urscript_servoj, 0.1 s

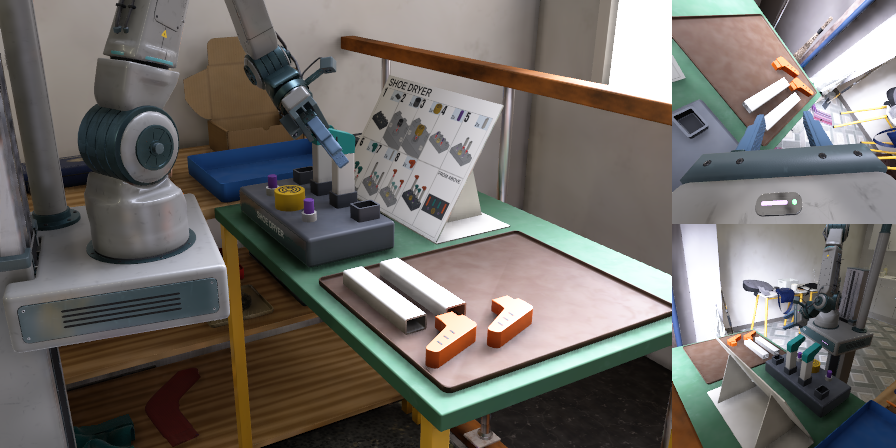R joints -34 18 8 134 -60 66 -76, 404 71 225, 36 -71 -60, -43 -70 57, 54. Torso joints 548. Base. Camera 37 -1063 560, 28 89 -36, 95 -31 -2
servoj([-0.5986, 0.3087, 0.1315, 2.3375, -1.0516, 1.1548, -1.3210])
rq_move(130)
set_torso([0.548])
set_base([0.000, 0.000, 0.0000])

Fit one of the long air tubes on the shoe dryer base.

servoj([-0.5066, 0.3457, 0.0393, 2.3398, -1.1031, 1.0444, -1.0997])
